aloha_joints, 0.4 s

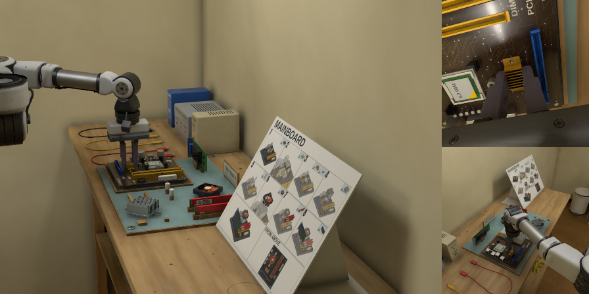R joints -94 97 90 126 84 86 59, 575 202 43, 0 0 -100, -100 0 0, 19. Torso joints 563. Camera 226 -1751 728, 29 91 -31, 95 -30 0
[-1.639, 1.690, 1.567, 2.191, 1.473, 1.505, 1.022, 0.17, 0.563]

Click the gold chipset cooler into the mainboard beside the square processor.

[-1.631, 1.671, 1.608, 2.186, 1.508, 1.487, 1.021, 0.00, 0.562]
